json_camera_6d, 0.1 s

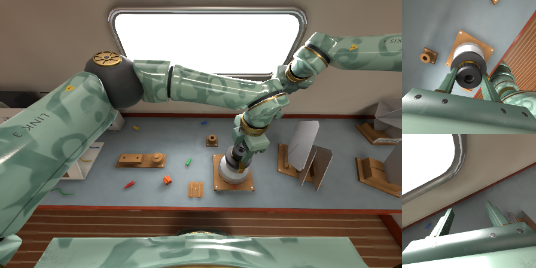R 308 -177 528, 15 7 99, 97 21 -16, 72. L 134 57 449, 0 62 79, 23 77 -60, 52. Base. Head 0 52. Camera 571, 0 -62 -79
{"right": {"position": [0.308, -0.177, 0.528], "rotation": [0.215, -0.976, 0.035, 0.965, 0.207, -0.158], "gripper": 0.072}, "left": {"position": [0.134, 0.057, 0.449], "rotation": [0.974, -0.177, 0.143, 0.228, 0.767, -0.599], "gripper": 0.052}, "base": [0.000, 0.000, 0.000], "head": [-0.002, 0.907]}

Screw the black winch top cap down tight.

{"right": {"position": [0.308, -0.177, 0.528], "rotation": [0.215, -0.976, 0.035, 0.965, 0.207, -0.158], "gripper": 0.072}, "left": {"position": [0.134, 0.057, 0.449], "rotation": [0.963, 0.214, -0.163, -0.269, 0.759, -0.593], "gripper": 0.044}, "base": [0.000, 0.000, 0.000], "head": [0.001, 0.907]}
